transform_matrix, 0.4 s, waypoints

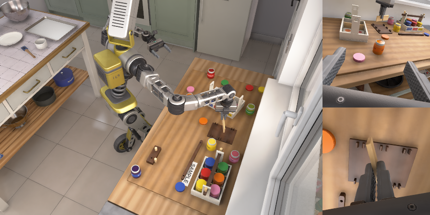R 325 -596 111, 0 0 -100, 78 -63 0, 5. L 335 7 203, 3 -98 -17, -100 -4 0, 90. Base. Camera -510 -1259 1328, 36 57 -74, 82 -57 -4
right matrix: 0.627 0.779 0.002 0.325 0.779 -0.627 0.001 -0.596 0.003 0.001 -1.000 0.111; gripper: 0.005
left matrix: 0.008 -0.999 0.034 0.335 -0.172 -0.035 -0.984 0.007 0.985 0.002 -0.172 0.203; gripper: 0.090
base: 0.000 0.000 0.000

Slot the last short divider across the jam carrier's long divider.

right matrix: 0.872 0.490 0.002 0.419 0.490 -0.872 -0.001 -0.494 0.001 0.002 -1.000 0.138; gripper: 0.000
